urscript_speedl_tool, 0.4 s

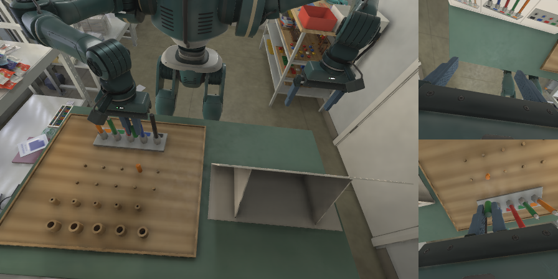R -171 434 341, 0 100 0, -100 0 5, 14. L 327 377 429, 0 100 0, -100 0 6, 110. Base. Camera 1420, 7 80 59, 100 -9 0

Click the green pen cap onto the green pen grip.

speedl(in_tool([-0.123, 0.180, 0.008, 0.00, 0.00, 0.00]), a=5) # right
rq_move(255) # right
speedl(in_tool([0.000, 0.000, 0.000, 0.00, 0.00, 0.00]), a=5) # left
rq_move(0) # left
set_base([0.000, 0.000, 0.000])
